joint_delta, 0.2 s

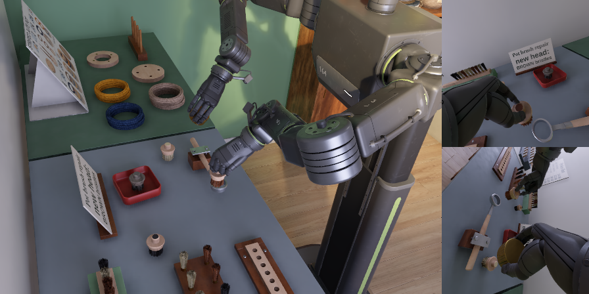R joints 95 71 -124 141 -157 47 -154, 411 -203 1015, 41 -28 -87, 49 87 -5, 44, tips 14 13 104, 18 69 105, 3 69 105, -11 61 102, -23 64 92. L joints 87 26 -118 126 26 -78 141, 430 8 989, 10 -34 -93, -96 -27 -1, 7, tips 13 -25 104, 13 -51 105, 6 -37 54, -8 -34 48, -18 -33 44. Torso joints 835. Base. Camera 758 801 1707, -31 -74 -60, -94 34 6

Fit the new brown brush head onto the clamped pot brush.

R500500500500500500500485t504544481i499471492m501483495r501498499l500501500 L484452487483480511499493t501489497i502509497m500500500r500500500l500499500 B500500500
